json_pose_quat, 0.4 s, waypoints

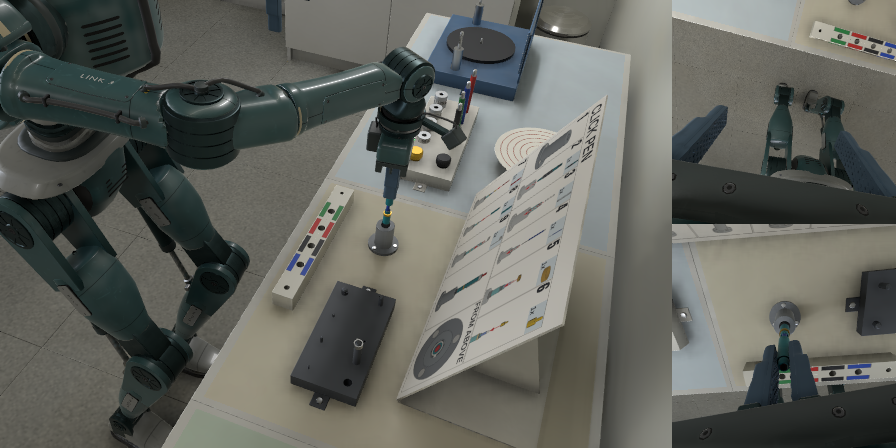R 536 46 137, -1 1 -100, 13 -99 -1, 12. L 305 178 337, 0 0 -100, 0 -100 0, 110. Base. Camera 696 -703 803, -22 67 -70, 94 35 4
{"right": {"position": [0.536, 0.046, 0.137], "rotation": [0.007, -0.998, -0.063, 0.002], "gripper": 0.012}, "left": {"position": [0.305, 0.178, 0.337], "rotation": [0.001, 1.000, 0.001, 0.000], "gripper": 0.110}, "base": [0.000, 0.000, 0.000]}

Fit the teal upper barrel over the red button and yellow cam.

{"right": {"position": [0.536, 0.046, 0.129], "rotation": [0.009, -0.991, -0.134, -0.001], "gripper": 0.000}, "base": [-0.001, 0.000, 0.000]}
